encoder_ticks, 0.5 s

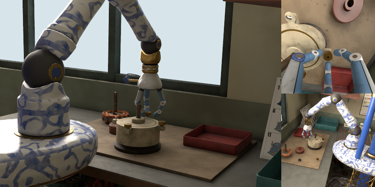R joints -14 36 2 99 -2 45 13, 526 124 119, 0 0 -100, 100 5 0, 36, tips 0 -26 146, 22 13 146, -23 13 147. Torso joints 557. Base. Camera -406 -1039 473, 60 78 -19, 80 -60 3
1893,2452,2068,3173,2031,2565,2201,36,0,-26,146,22,13,146,-23,13,147,557,0,0,2048

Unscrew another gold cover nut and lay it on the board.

1897,2455,2073,3173,2026,2562,2184,20,0,-17,147,15,9,147,-15,8,147,557,0,0,2048
